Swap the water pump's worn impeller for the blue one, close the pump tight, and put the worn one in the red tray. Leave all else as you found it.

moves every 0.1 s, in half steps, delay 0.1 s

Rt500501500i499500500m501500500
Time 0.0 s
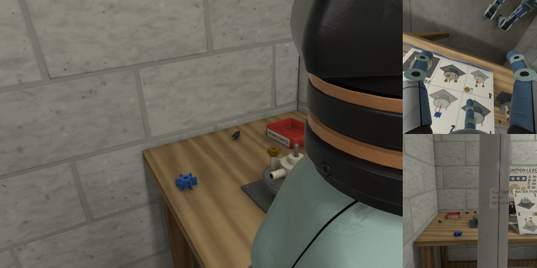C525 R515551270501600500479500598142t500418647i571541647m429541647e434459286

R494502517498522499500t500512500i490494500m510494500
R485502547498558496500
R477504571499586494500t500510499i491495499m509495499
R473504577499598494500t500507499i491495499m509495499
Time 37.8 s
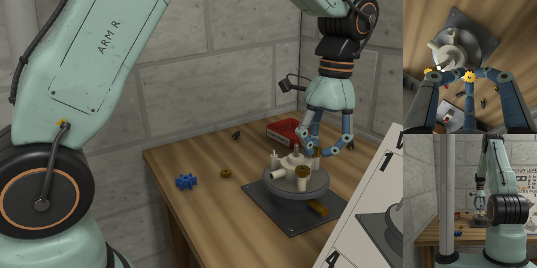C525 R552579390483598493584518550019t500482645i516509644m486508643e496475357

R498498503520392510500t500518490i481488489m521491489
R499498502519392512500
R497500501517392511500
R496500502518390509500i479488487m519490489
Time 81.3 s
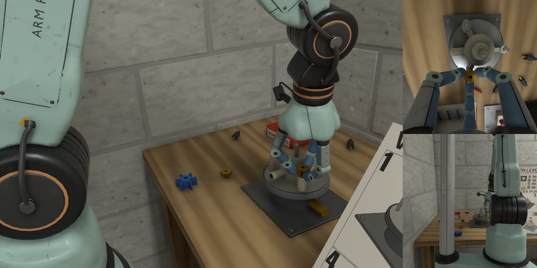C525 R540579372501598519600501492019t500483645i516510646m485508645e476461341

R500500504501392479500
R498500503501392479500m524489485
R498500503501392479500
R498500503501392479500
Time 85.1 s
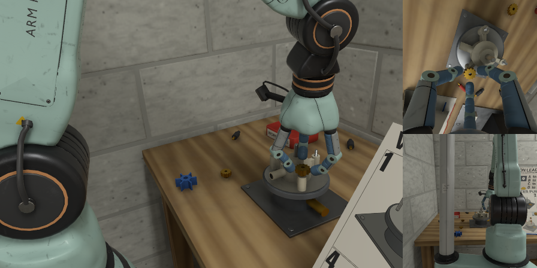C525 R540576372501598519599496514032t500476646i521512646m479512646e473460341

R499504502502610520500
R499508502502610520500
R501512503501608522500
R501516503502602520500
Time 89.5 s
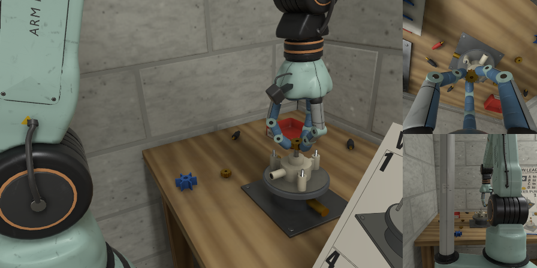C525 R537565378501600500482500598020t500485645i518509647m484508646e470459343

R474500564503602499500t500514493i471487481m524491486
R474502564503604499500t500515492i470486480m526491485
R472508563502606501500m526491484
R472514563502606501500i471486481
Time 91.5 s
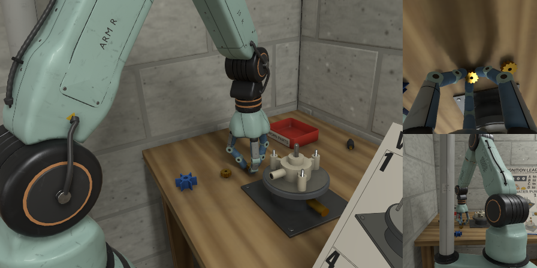C525 R521602417501600501592500461019t500485644i517510646m484508646e487474370

R500500500t500499500i501501500m499501500
Rt500497500i503502500m497502500
Rt500495500i504502500m496503500
Rt500481501i514508500m485510500
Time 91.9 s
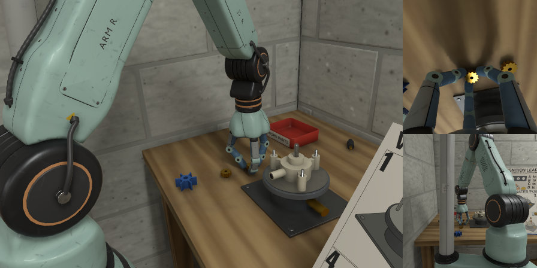C525 R521602416501600500592500462025t500482645i519512646m481508646e487474370

Rt500474501i520511500m480513500
Rt500479501i516509500
hold
Rm497503500
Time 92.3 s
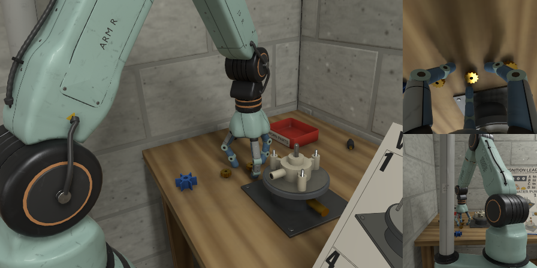C525 R521602416500600500592500462067t500459646i536521647m464520646e487474370

Ri501500500
hold
R500494500
R500468500
R502436497500496500500
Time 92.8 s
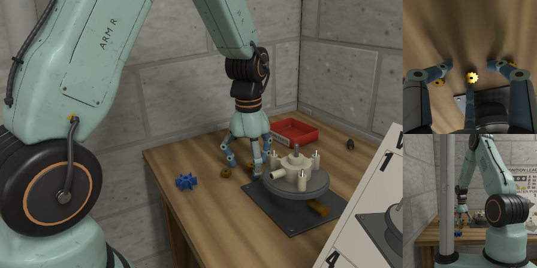C525 R521601416500600500592500462073t500456646i539522647m461522646e485473369

R510412485500482500500
R518400471500468500500
R525400457499452502500
R531406446497436501500
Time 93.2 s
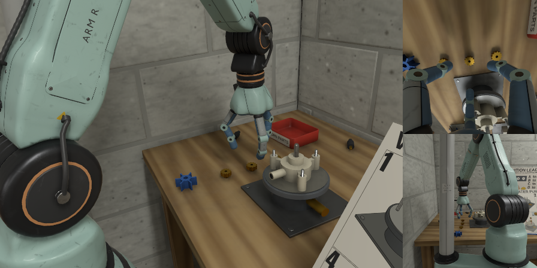C525 R524581412501600501597499478073t500455646i539522647m461522646e478465358

R544426431497418501500
R549446418499406502500
R549470418499404502500
R545486424498412499500
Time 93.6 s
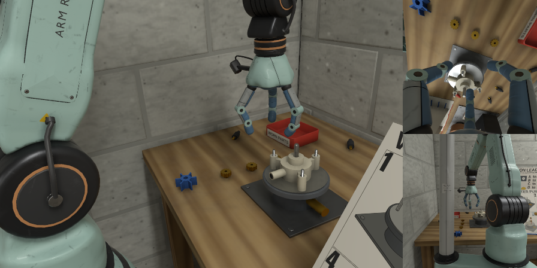C525 R532568399500600501595500531073t500455646i539522647m461522646e474461350

R536496442498430499500
R527500458498450499500
R515502476498472499500
hold
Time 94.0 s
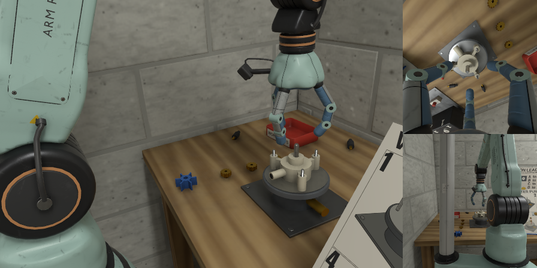C525 R539566386500600501566499575073t500455646i539522647m461522646e474461346

hold
hold
hold
hold
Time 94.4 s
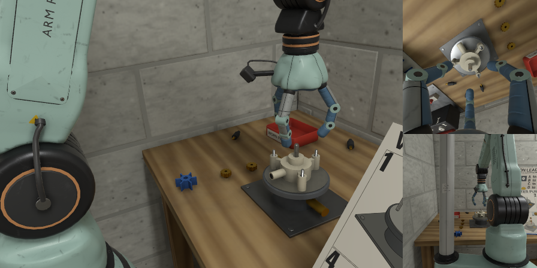C525 R540566385501600501563499578073t500455646i539522647m461522646e474461346

hold
R502526501
R501554503
R501566503
R500564500
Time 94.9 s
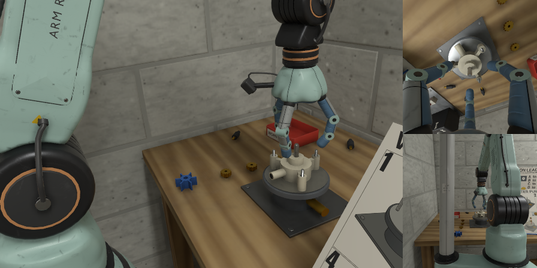C525 R540575385500600500563500578073t500455646i539522647m461522646e479463348

R500550500
R500534500
R500516500
hold
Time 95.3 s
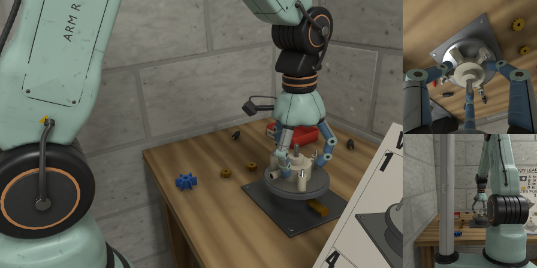C525 R540583385500600500563499578073t500455646i539522647m461522646e482465350

hold
R500500500
hold
Rt500512500i490494500m510494500
Rt500504500i495497500m505497500
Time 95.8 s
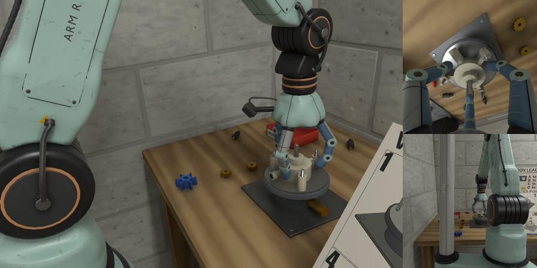C525 R540583385501600501563499578073t500456646i538522647m462522646e482465350

Rt500503500
Rt500505500i495497500m504497500
Rt500505500
Rt500505500i496498500m504498500
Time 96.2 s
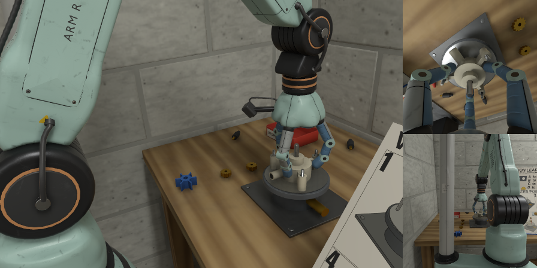C525 R540583385501600501563499578058t500463647i532518647m468518647e482465350

Rt500506498i492496497m508496497
Rt500512496i484491494m516491494
Rt500516494i479487491m521488491
Ri480488492
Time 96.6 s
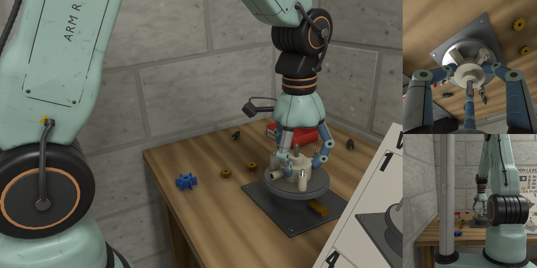C525 R540583385501600501563499578054t500465646i530518646m469517646e482465350

R500490500
R500472500
R500450500m520489493
R500430500
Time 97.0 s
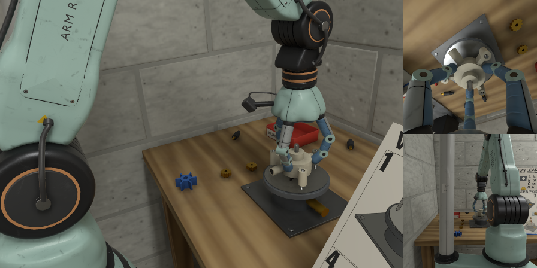C525 R540577385501600501563499577054t500465646i530517646m470517646e480463349

R500420500
R502424501
R500444500
R500474500
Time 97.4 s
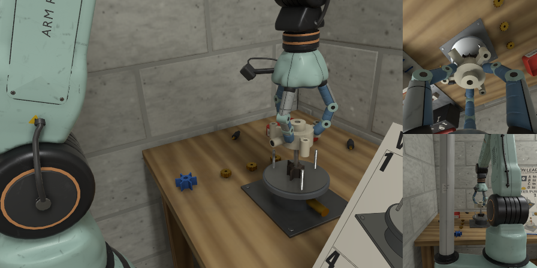C525 R540563385501600501563499578054t500465646i530517646m470518646e474461346

hold
hold
R481500526
R460502555
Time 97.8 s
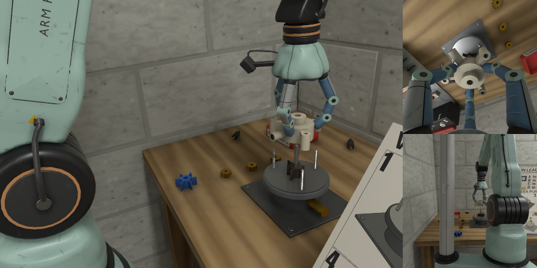C525 R539561387501600501563499578054t500465646i530517646m470518646e472460345

R444508578498500499500
R438518588
R436530590
R435542589
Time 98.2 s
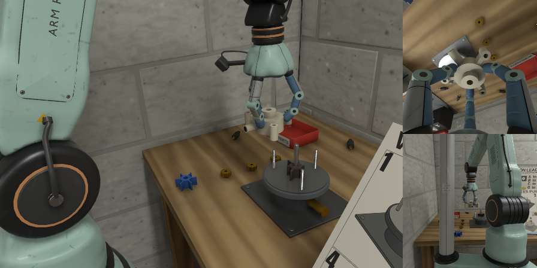C525 R526565405501600499563500578054t500465646i530517646m470518646e472461351

R436550587
R439554587
R440556585
R438558584
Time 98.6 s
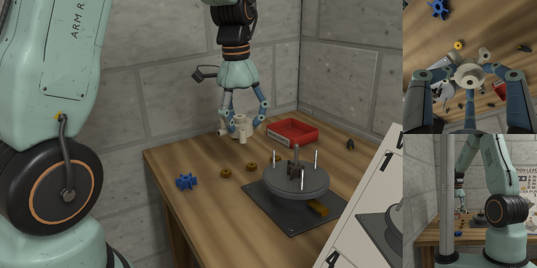C525 R515575421501600499563500577054t500465646i530517646m470518646e474464359

R440560580
R445564576m518488492
R464568550
R484570525
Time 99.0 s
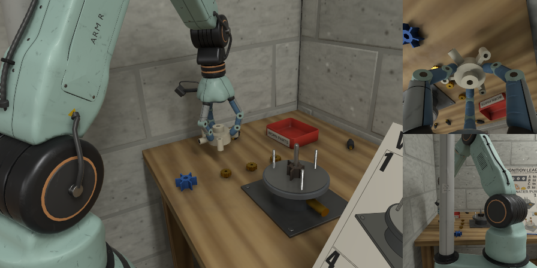C525 R502590439501600499563500578053t500465646i530517646m470517646e476472377

R496558507502500501500
R500540500
R501518498
hold
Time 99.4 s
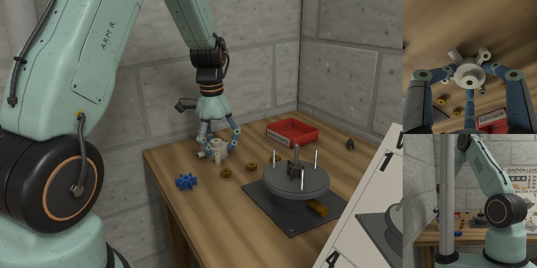C525 R501599440501600500563500577053t500465646i530517646m470517645e478476381

hold
R500506500t500512497i484492495m514491496
Rt500504499i495497499m505497499
R500504500t500499500i501500500m499500500
Rt500497500i503501500m498501500
Rt500495500i504502500m496502500
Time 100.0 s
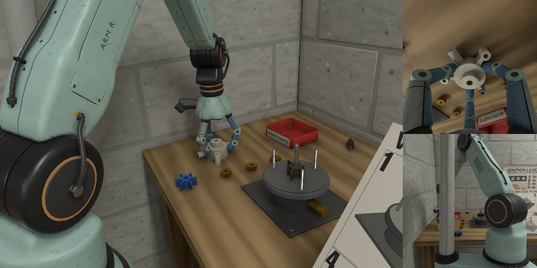C525 R501599440501600500563500577058t500463646i532518646m468518646e478476381

Rt500491500i507505500m493505500
Rt500494501
Ri504503501m496503501
hold
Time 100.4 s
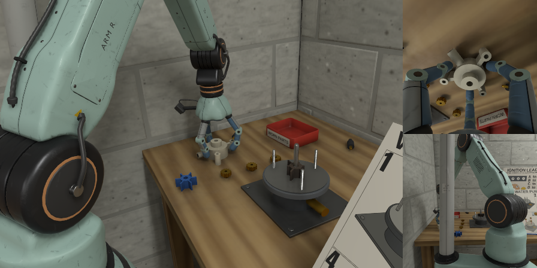C525 R501599440501600500563500578072t500455646i538522646m462522646e478476381

hold
R500494500
R501468498
R504442493500502500500
R521432471500508500500
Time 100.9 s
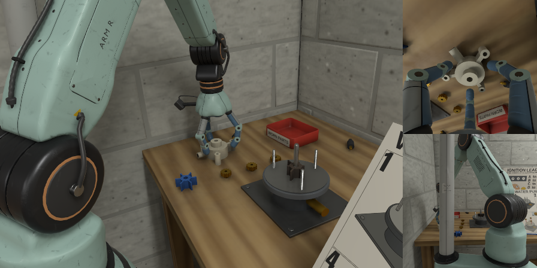C525 R502594440501600500563500577074t500455647i539522647m461523647e478475380

R538436446500514500500
R553446427499518502500
R558454418499520502500
R559458417498522499500
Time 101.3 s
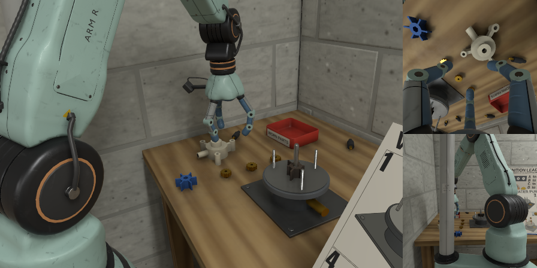C525 R512580425500600500573500569074t500455647i539522647m461523647e476466364

R559460417498522499500
R561458418498522499500
R561458418498522499500
R560460415497522501500
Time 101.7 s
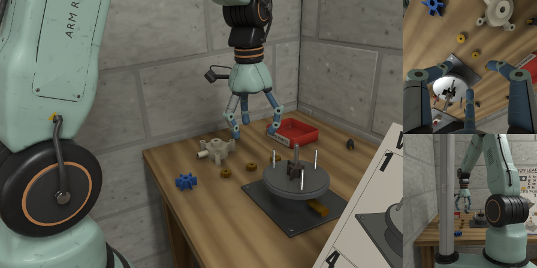C525 R525571407500600500583499556074t500455647i539522647m461523647e474462353

R559466417497522501500
R556478426498520499500
R549490434498516499500
R539496449498514499500
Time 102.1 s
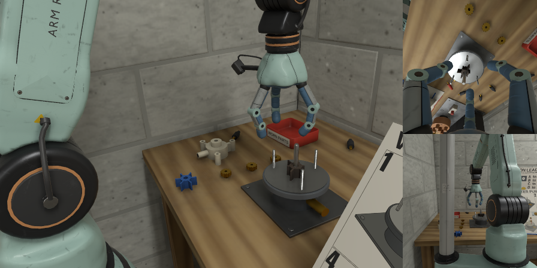C525 R537566390500600500590500543074t500455647i539522647m461523647e474461347

R527500465498510499500
R514500481
R504500493
hold
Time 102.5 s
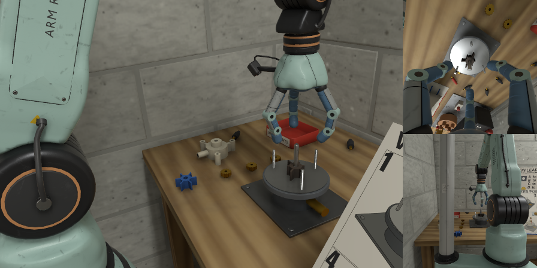C525 R540566385500600500592500539074t500455647i539522647m461523647e475461346

hold
hold
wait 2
R500520500500502500500t500512500i489494500m510494500
R500538500503502499500
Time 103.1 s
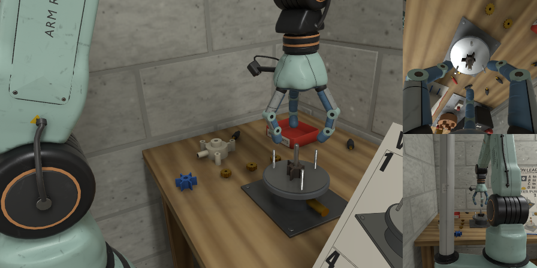C525 R540566385500600500592500539073t500456647i539522647m462523647e475461347

R500546500t500513500i489494500m511494500
R500546500t500504499i496498499m504497499
R500546500t500509497i489494496m511493496
R500544500t500503499i496498499m503498499
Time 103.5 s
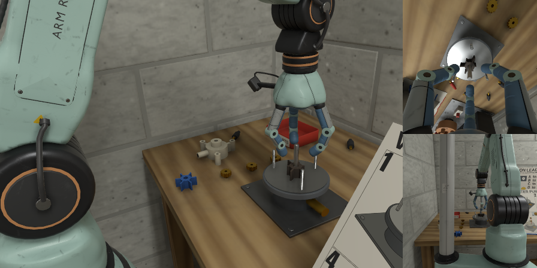C525 R540576385500600501592499538047t500470646i527516646m473516646e480464349

R500538500t500508498i491494497m509495497
R500530500t500500501i499499500m501499500
R500524500t500497502i503502502m497502502
R500516500t500495502
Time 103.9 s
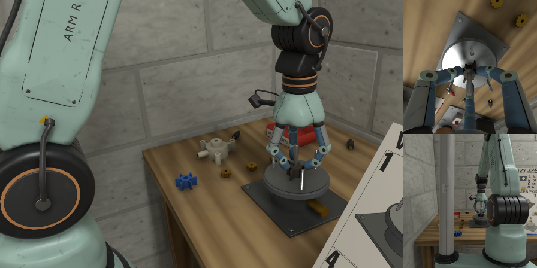C525 R540583385500600501592499538031t500476645i520511644m480512644e483465350

R500510500
hold
hold
hold
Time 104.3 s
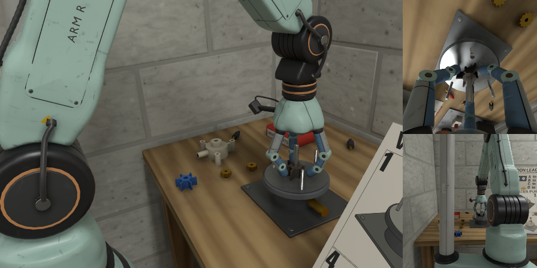C525 R540586385501600501592499538042t500471647i524514647m475515647e484466351

Rt500512500i490494500m510494500
hold
Rt500511500i490494500m510494500
Rt500506498i492495497m507496497
Rt500513493i485491490m516491490
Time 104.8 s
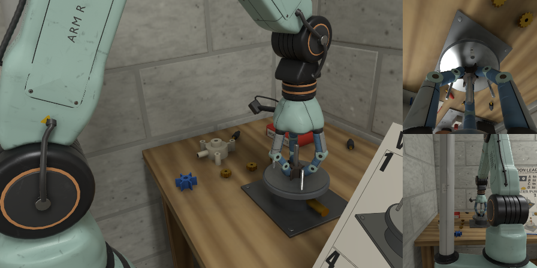C525 R540586385501600501592499538022t500481648i516509647m483510647e484466351

R500500500t500520488i476486483m524486483
R500490500t500517491i480488487m521488487
R500472500t500514493i484491490m516490490
R500450500
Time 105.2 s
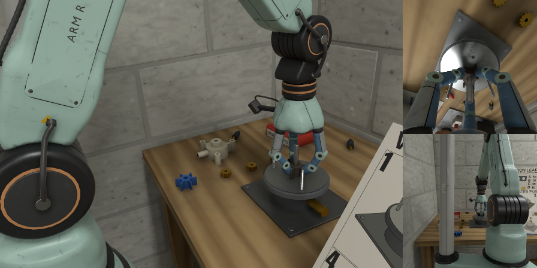C525 R540585385501600501592499538019t500483646i514508646m485509646e483466351

R500430500
R500422500i483490490m518489489
R500424500
R500444500t500517491i481488488m520487487
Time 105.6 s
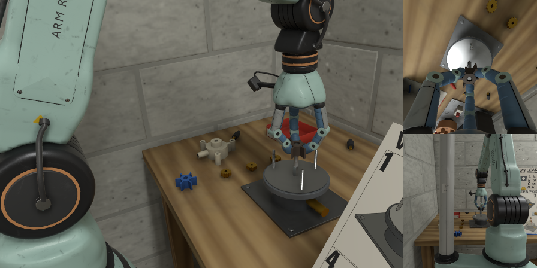C525 R540571385501600501592499538019t500483646i514509646m484509646e477462347

Rt500519490i478487486m523486485
R502496501t500517490i480488487m521487486
Rt500513493i484491491m517489490
hold
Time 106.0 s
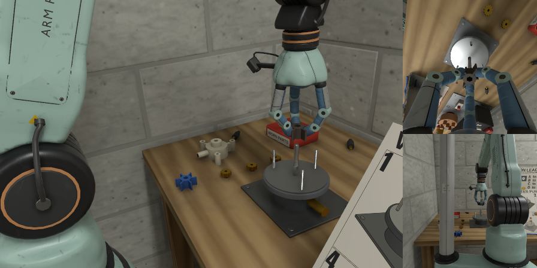C525 R540564385501600501592499538019t500483646i514509645m484509646e474461346

R502502515500496500500
R511502547500488500500
R518506577500480500500
R523516599500476500500
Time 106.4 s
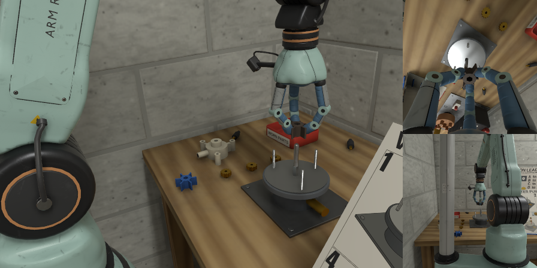C525 R541564390501600501591499542019t500482646i514509646m484509646e476462348

R524528609500474500500t500515493i483490490m518488489
R525536610500472500500t500517491i481489488m520487487
R525540610500472500500t500519490i479487486m523486485
R525540610501472498500i478487485m524485484
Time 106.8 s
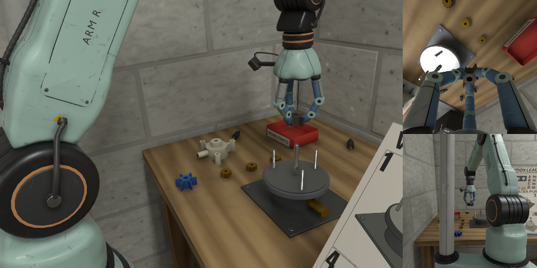C525 R546569412500600500581500558019t500482646i514509645m484509646e487470361

R525540610501472498500t500520489
R525540608503472499500
R524540605503474499500
R522536596501476498500
